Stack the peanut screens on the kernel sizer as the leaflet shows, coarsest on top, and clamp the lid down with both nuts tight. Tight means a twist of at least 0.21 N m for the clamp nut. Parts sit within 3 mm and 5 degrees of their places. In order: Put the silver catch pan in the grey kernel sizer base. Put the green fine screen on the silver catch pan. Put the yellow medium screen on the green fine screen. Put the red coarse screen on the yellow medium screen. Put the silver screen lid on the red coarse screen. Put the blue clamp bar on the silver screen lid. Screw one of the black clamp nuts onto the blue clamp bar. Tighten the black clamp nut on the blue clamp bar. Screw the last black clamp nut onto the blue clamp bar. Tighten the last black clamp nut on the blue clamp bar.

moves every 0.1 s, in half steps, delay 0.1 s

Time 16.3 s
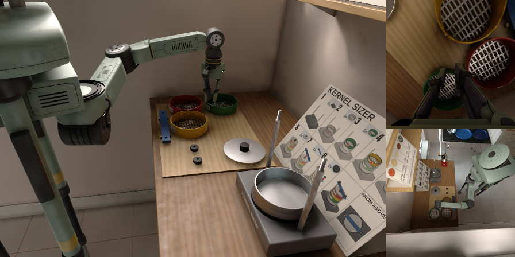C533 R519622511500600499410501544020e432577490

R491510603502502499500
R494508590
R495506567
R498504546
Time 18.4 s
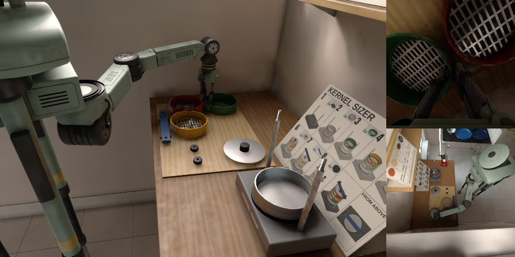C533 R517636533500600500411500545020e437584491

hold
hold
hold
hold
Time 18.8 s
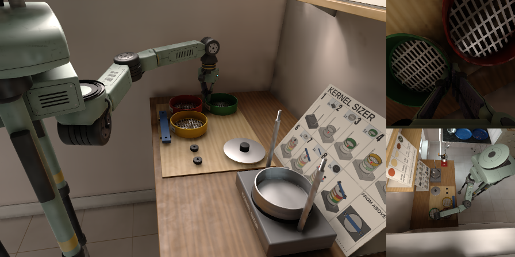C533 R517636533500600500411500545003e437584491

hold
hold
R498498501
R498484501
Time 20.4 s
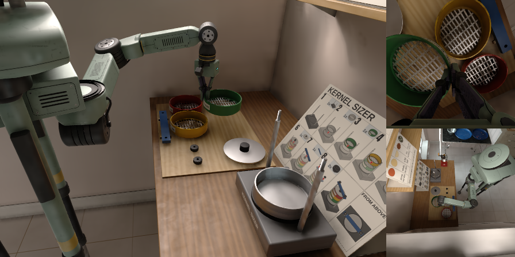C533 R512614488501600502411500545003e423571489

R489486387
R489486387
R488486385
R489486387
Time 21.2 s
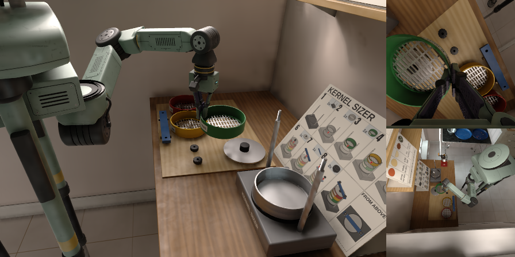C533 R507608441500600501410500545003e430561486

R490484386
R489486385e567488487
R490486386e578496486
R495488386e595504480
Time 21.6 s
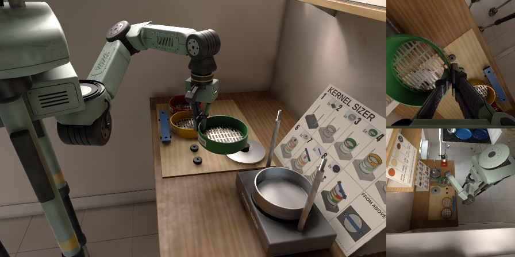C533 R504605417500600501410500544003e443557482

R498488385e600496468
R504492386e607502460
R510494386e607496447
R525498389e615508439
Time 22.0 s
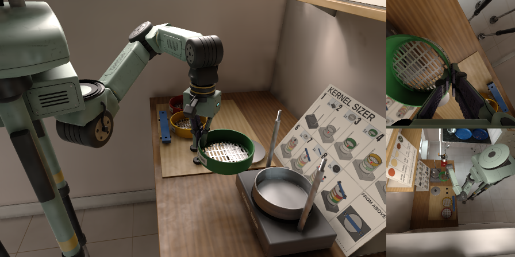C533 R505604393500600501410499544003e466556473

R541500399e607508431
R565500428
R584500458498500501500
R594500487
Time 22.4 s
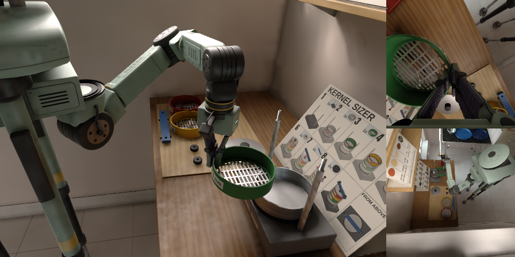C533 R517604377499600501410498544003e484556459

R597502507
R593500516501498497500
R584500516502498499500
R564508513
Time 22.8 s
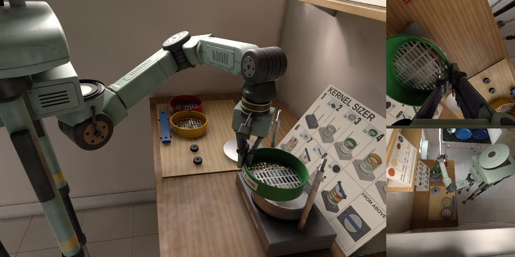C533 R536604379497600501410497543003e491559454

R538518508
R516516505
R504506504
hold
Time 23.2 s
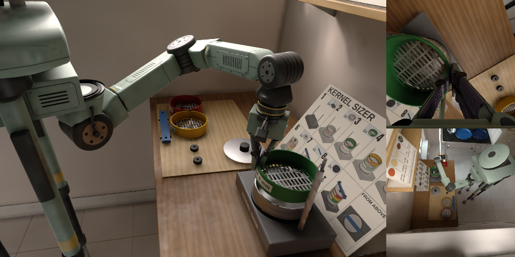C533 R541607380498600501410497543003e492560453

hold
R500504500499502498500
R500508500
R500512500
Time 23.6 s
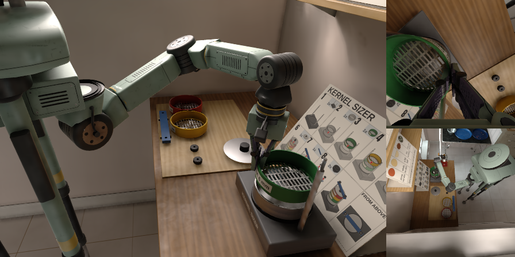C533 R541608380498600501410498544003e492561453

R500512500
R502510499
R502506499497500499500
R502504499
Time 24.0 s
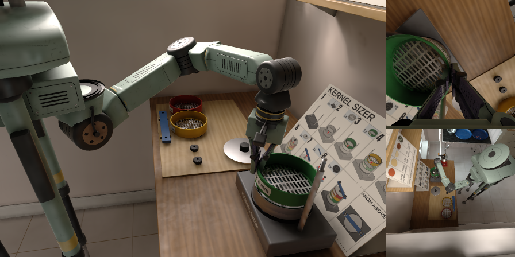C533 R541610380498600501410498544003e493562454

R502504499499500498500
R502506499498500496500
R500508500497500495500
R498510501497500495500
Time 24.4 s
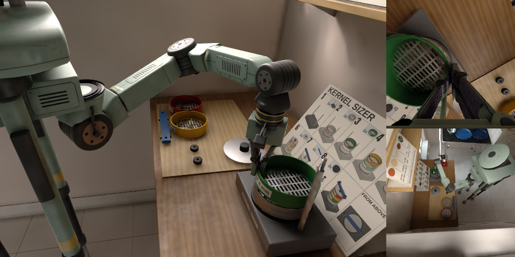C533 R542612380500600500410500544003e492563455

R497510499497500495500
R500506500
R501504502
R500502500499500498500
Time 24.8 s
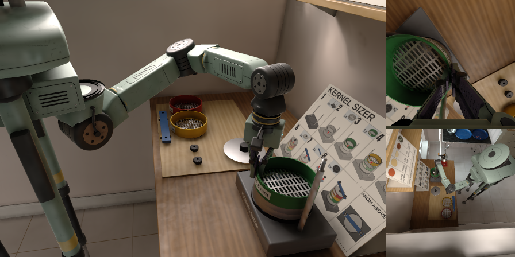C533 R541614380502600499410502544003e492564456

hold
R500502500
hold
R500498500
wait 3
R500500500500500500514
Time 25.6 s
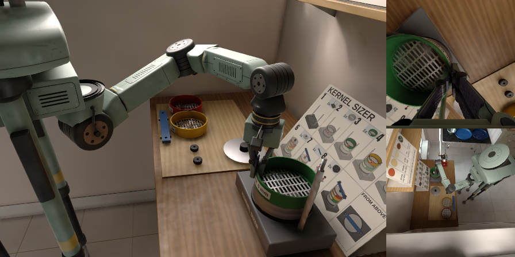C533 R541614380502600499410502544003e491564456

hold
hold
hold
hold
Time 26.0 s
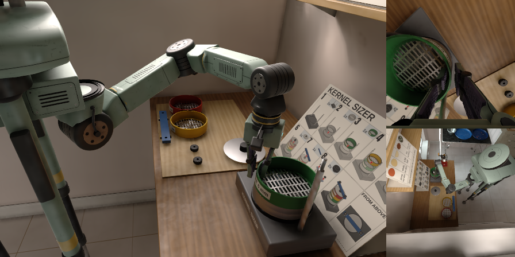C533 R541614380502600499410502544020e491564456

R500488500
R498472501501500502500
R489450505
R478438513502498504500
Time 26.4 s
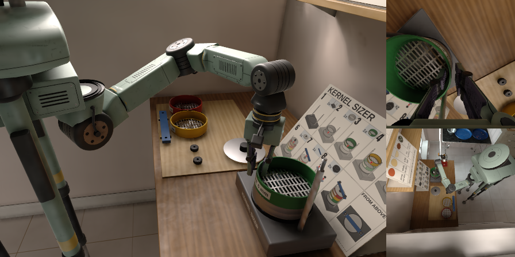C533 R541610380501600499410502544020e491561455

R458452537501494502500
R444482562501490502500
R449508586501490502500
R466520597501490502500
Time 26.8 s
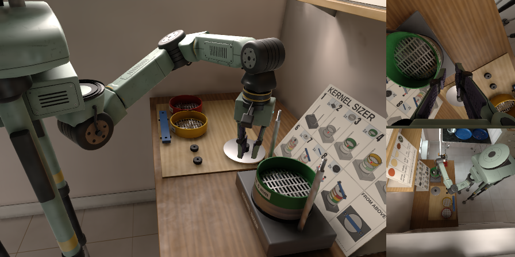C533 R532602389501600500408501539020e480559465

R477526603501490502500
R479528602501490502500
R478528605501490502500
R478526600500490500500
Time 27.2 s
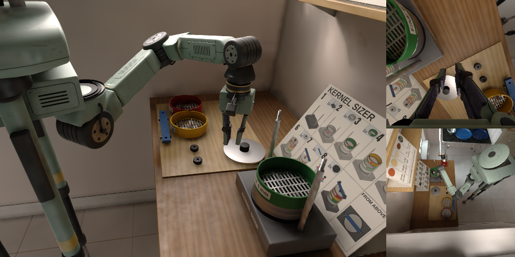C533 R527607411500600500405500533020e465565478

R481526601500490500500
R481526601501490502500
R480528604503490501500e419498525
R480526604502490499500e418490519
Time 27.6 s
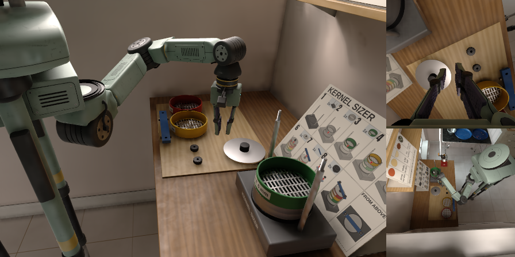C533 R522613432500600499403500526020e448570486

R478524600500490500500e426504517
R479526602500490500500
R481526601502490499500
R481526601503490501500
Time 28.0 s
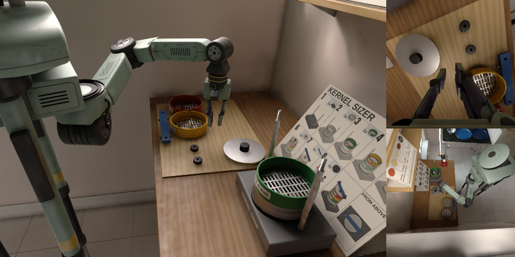C533 R518618454501600499402501519020e434573489

R481524592501490502500
R483522582500492500500
R488516562502494499500
R492510542502496499500
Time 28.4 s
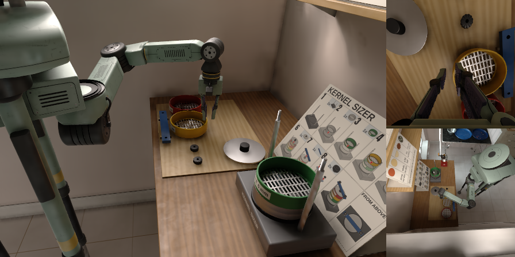C533 R514623473500600499401501512020e426577490

R496504520
hold
hold
hold
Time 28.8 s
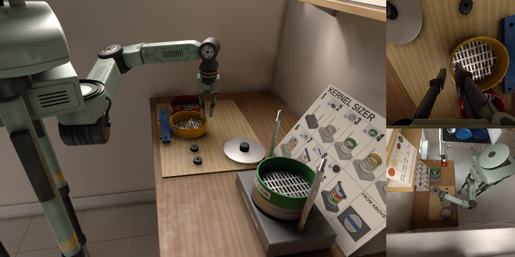C533 R513624477501600500401501511020e425577490

hold
R501512502500494500500
R501526506500490500500
R501542506500490500500
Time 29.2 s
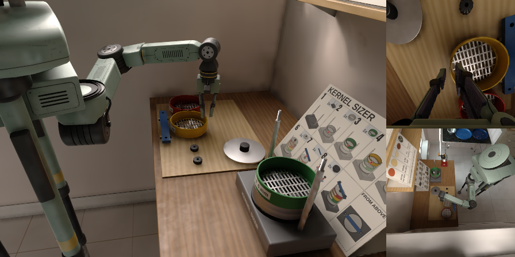C533 R513626477501600500400501508020e425578490

R500552504
R500546500
R500530500
R500516500
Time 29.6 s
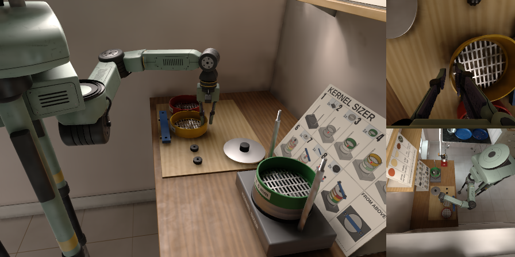C533 R514635478500600500400500505020e424583491

hold
hold
hold
R500498500500500500480
hold
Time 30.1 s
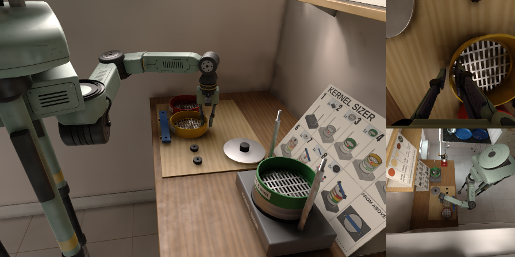C533 R514636478501600500400501505019e424583491

R500500500
hold
hold
hold
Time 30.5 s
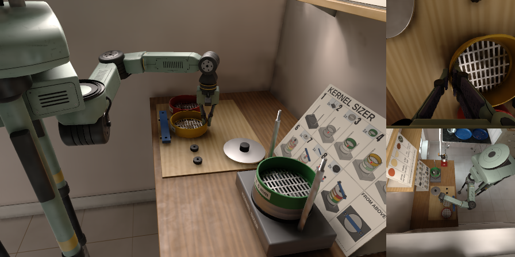C533 R514636478501600500400501505007e424583491

hold
hold
R500490500
R500472500
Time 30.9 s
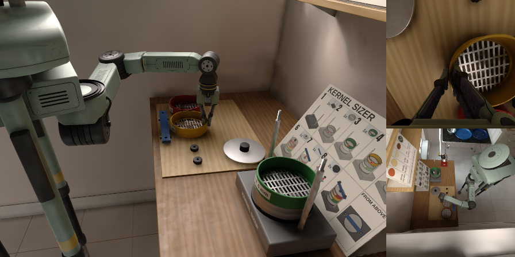C533 R514636478501600500400501505006e424583491

R498446496501496502500
R498420492501492502500
R496414469501476502500
R490426436500448500500
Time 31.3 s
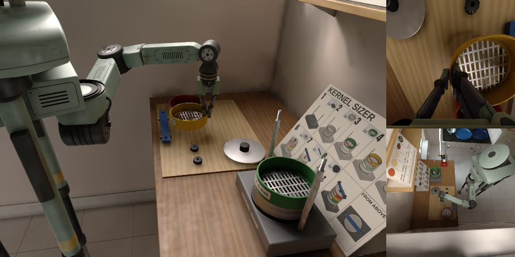C533 R513622475500600500400500497006e425575490

R486442409500426500500
R485456398498418501500
R485462394498414501500
R484464392499412503500e518440478
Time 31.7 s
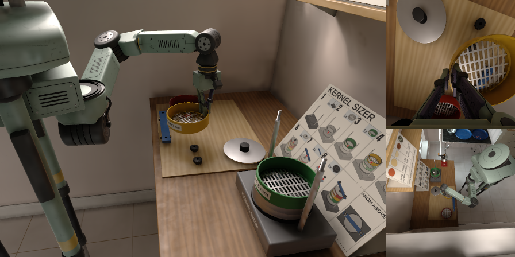C533 R510611455501600501418501443006e426562486

R483462390499412503500e530464485
R483462390498412501500e540482491
R484464392498412501500e549486491
R485464394498414501500e557488489
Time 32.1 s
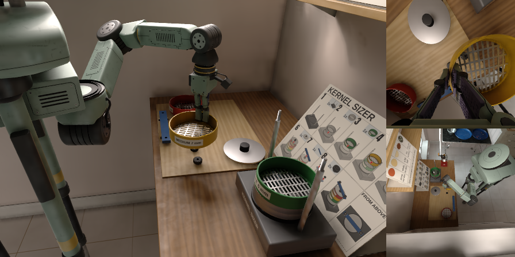C533 R507604432500600501469501405006e433555483

R486464391498412501500e568488484
R489466392498414501500e575488480
R493472392497412499500e585490473
R498478389497410499500e598498467
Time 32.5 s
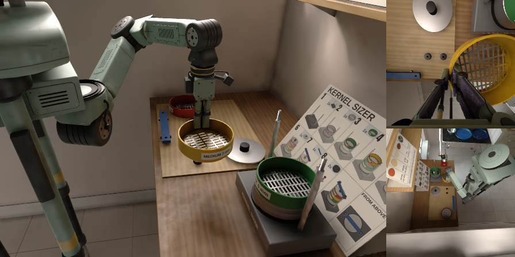C533 R504597409500600502532501405006e449552478

R506486390496412500500e605504459
R512490389496410500500e613508448
R518494393497410499500e606502438
R525498394497412499500e594494429
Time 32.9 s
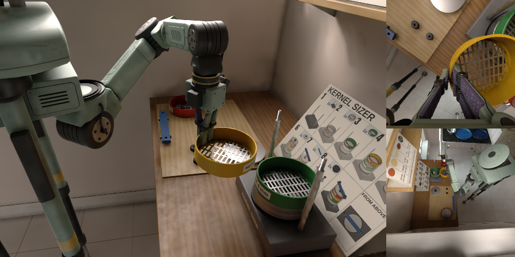C533 R507594386500600501583501444006e472551467

R542500405497420499500e575486427
R569500432498436501500e569504437
R588502465498460501500e556516454
R597504492498480501500e540518469
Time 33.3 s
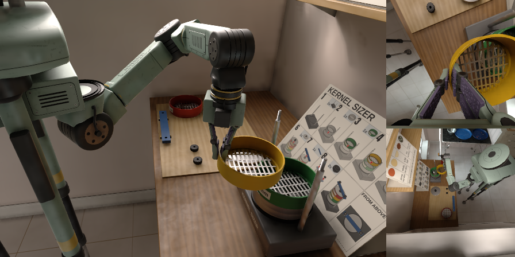C533 R519595371497600501599503487006e487551453

R594502509e527514478
R589500516501498497500e522512480
R572506515
R543516510
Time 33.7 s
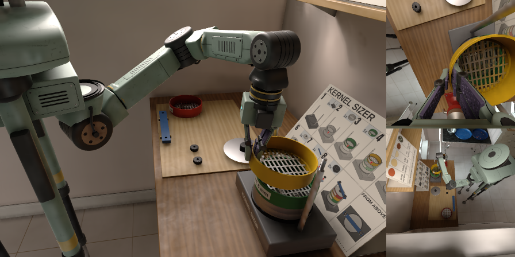C533 R537596373496600501599504491006e493554448

R521516505
R506508504499500498500
hold
hold
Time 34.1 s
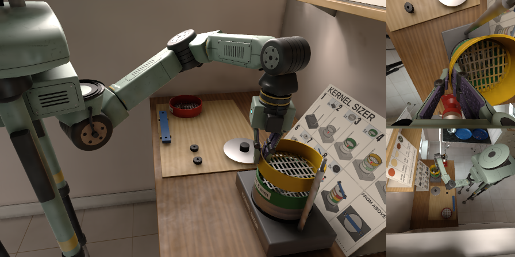C533 R540598374497600500600503491006e493555448

hold
R501502502501502497500
R501508502
R501512502
R500512500
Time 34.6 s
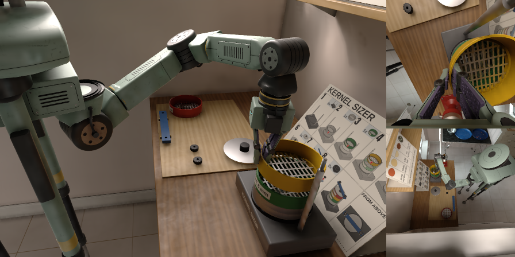C533 R540599374498600501599502490006e493556448

R500510500
R502506499
R503504501
R504504498501500497500
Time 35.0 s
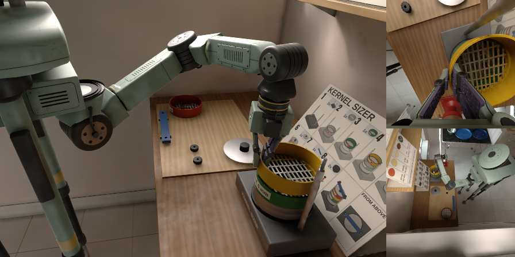C533 R540601374498600501599502490006e494557448

R502506499500500496500
R500508500499500494500
R498510501499500494500
R498508501499500494500
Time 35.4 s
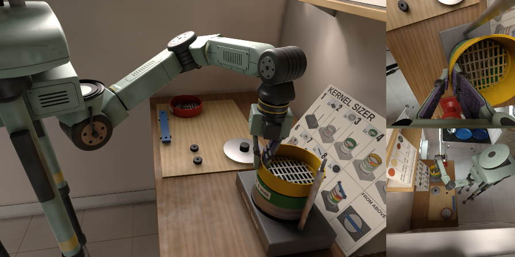C533 R540603374500600501599500490006e493557449

R498506501
R498504501
R500504500
hold
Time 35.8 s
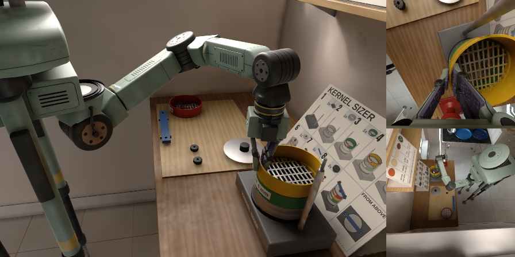C533 R540604374502600500599498490006e493557450

hold
R500500500500500500500
hold
hold
hold
R500498500
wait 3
R500500500500500500514
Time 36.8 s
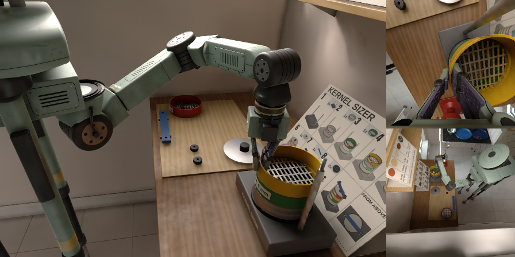C533 R540604374502600500599498490006e493557450

hold
hold
hold
R500496500
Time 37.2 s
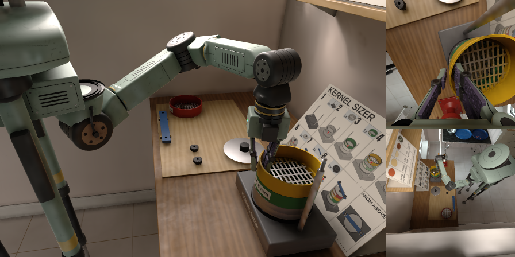C533 R540604374502600500599498490020e493557450

R500482500
R498464505
R495446522501500502500
R491442545500500504500
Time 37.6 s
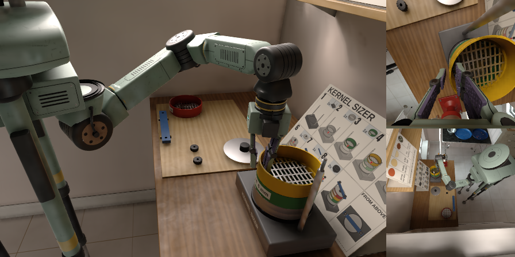C533 R540599375502600500599498490020e491554450

R482462576
R473492598e445514570
R462512608e435526581
R455522603e429528578
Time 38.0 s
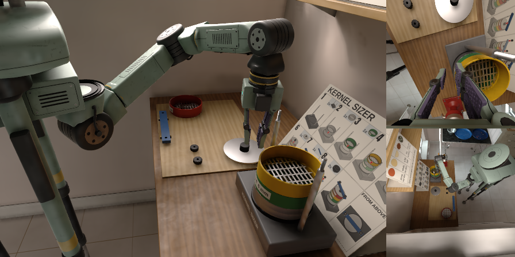C533 R535593392500600500599499490020e480556463

R452524600e425530573
R452524600e423532565
R451526603e417536562
R453526599e404514550
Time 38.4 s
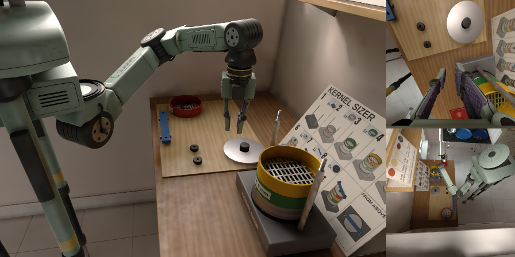C533 R525598413501600500599499490020e463563478

R452526602e394506544
R452524600
R452524600e398512528
R452526600e395504519
